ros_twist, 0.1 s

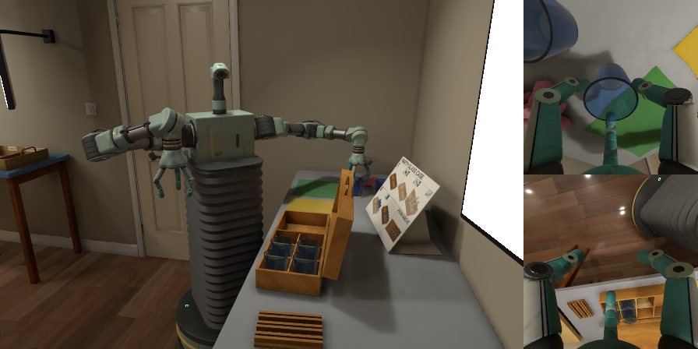R 400 -298 259, 1 0 -100, -17 99 0, 86, tips 0 -51 146, 44 25 146, -44 26 146. L 168 695 82, 0 0 -100, 52 -86 0, 67, tips 0 43 146, 36 -21 146, -35 -21 146. Base. Camera 1571 -531 670, -86 41 -29, 43 90 -1

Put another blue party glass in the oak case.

right_twist: {linear: {x: 0.000, y: 0.000, z: 0.000}, angular: {x: 0.00, y: 0.00, z: 0.00}}
right_gripper: {position: 0.086}
right_thumb: {thumb_x: 0.000, thumb_y: 0.000, thumb_z: 0.000}
right_index: {index_x: 0.000, index_y: 0.000, index_z: 0.000}
right_middle: {middle_x: 0.000, middle_y: 0.000, middle_z: 0.000}
left_twist: {linear: {x: 0.000, y: 0.001, z: 0.040}, angular: {x: 0.00, y: 0.00, z: 0.00}}
left_gripper: {position: 0.053}
left_thumb: {thumb_x: 0.000, thumb_y: 0.000, thumb_z: 0.000}
left_index: {index_x: 0.000, index_y: 0.000, index_z: 0.000}
left_middle: {middle_x: 0.000, middle_y: 0.000, middle_z: 0.000}
cmd_vel: {linear: {x: 0.000, y: 0.000}, angular: {z: 0.00}}
